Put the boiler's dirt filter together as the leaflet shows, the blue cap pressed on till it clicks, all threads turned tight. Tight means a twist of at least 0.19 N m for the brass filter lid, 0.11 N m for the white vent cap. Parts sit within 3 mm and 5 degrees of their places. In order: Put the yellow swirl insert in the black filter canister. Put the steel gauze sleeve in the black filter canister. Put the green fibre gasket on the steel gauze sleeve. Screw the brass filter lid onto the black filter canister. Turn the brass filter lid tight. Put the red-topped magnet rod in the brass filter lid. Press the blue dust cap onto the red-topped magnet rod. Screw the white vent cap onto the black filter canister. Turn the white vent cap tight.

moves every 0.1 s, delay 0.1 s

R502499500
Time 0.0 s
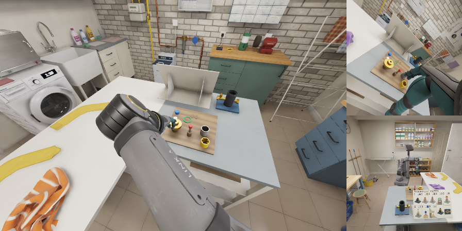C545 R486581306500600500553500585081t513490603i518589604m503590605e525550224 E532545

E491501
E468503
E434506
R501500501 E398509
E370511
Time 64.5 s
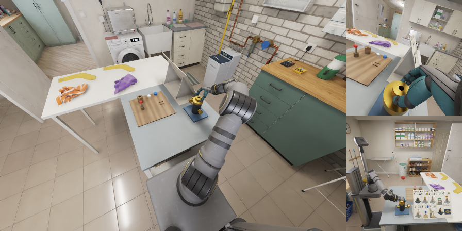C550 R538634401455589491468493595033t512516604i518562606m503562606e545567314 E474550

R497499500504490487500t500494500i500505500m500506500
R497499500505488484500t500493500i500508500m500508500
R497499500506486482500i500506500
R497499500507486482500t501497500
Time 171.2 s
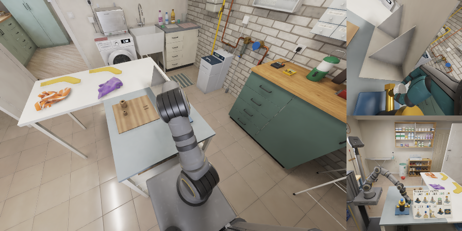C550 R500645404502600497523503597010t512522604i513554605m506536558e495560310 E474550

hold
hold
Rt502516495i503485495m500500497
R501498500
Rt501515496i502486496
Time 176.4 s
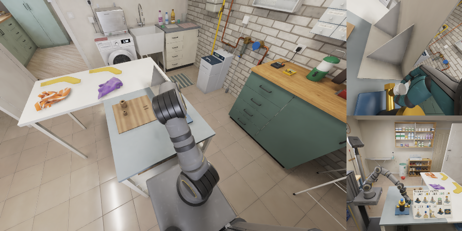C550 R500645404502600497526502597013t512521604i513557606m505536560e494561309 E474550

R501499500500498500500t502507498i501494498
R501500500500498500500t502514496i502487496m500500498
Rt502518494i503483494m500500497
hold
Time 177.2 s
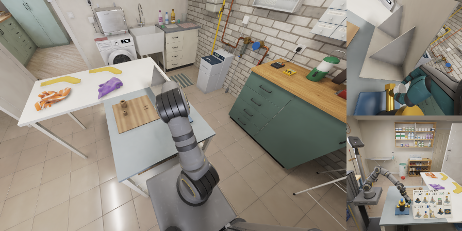C550 R500645404502600497523503597011t513522604i514556605m505536557e495560309 E474550

R501501500500522500500t499508498i500492498m500500497
R501500500500543499500i501492498
R501500500501561498500
R500498501501568497500t500510498i501490498m500501499
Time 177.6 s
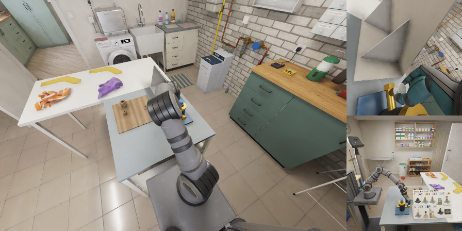C550 R501645404500600496556503583011t511522604i513555605m505536554e484567310 E474550

R500498501502571496500t501512497i501489497m500501499
R499499500501567496500t502515496i501488496
R499500500501550497500t504516495i502487495m500501499
R500500499500529498500t504512497i502490497
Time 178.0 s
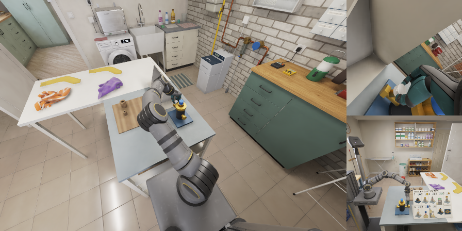C550 R500645404502600497597499523010t509523604i513555605m505537553e477585319 E474550

R500499500500513500500t502503499i501496499
R501499500500501500500t500497500i500501500m500499501
R501499501500480501500t500497500
R500499500499457502500
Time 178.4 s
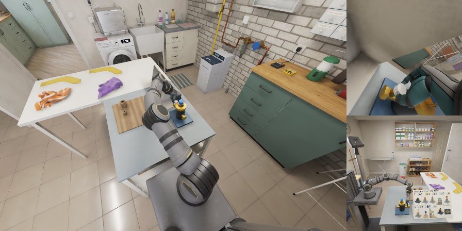C550 R500645404502600497599499517013t509521604i513556605m505537553e478587320 E474550

R500499500499440502500t500499500i500501500
R500500499499432502500t500496500i500503500
R501501499499430502500
R500501499499432502500t500499500i500501500
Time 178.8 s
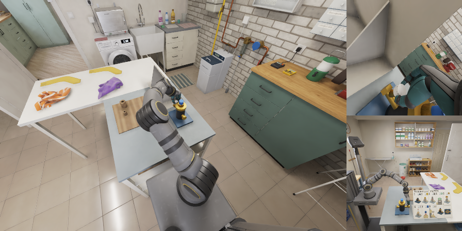C550 R500645404501600496565502576018t509518604i513559605m505537554e481570310 E474550

R500499499500450501500t502501500m500500503
R500497500501471501500t503503501i499498500m500500509
R499497500501488501500t503505501i499496500
R499499501500495501500
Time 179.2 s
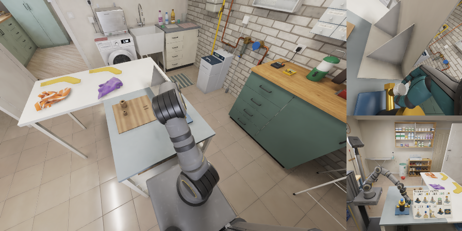C550 R500645404502600497526503597015t512520605i513558605m505536561e493561309 E474550

Rt501505500i500496500
R501500501500502500500t501506498i501494498m500500499
R501501500500521500500t502513496i502487496m500500497
R501500500500543499500t502518494i503483494
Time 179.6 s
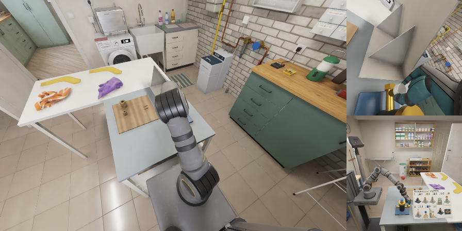C550 R500645404501600497528503596012t512522604i513555605m505537561e492562310 E474550

R500499500501560498500t502518494m500500497
R500498501502568497500t502518494i503483494m500500497
R500498501502570496500
R500499501502568497500m500500497
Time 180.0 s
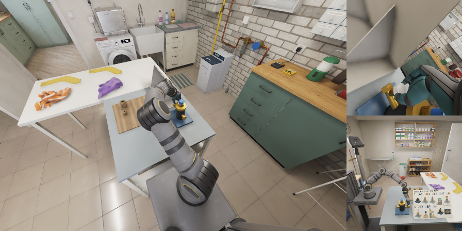C550 R501645404501600497583501556011t512522604i514555605m505537558e477576313 E474550

R500499500501550497500
R500499500500530498500t503514496i501487496
R500499500500513499500t502504499i500496499m500500501
R500499500500502500500t501499500i500500499
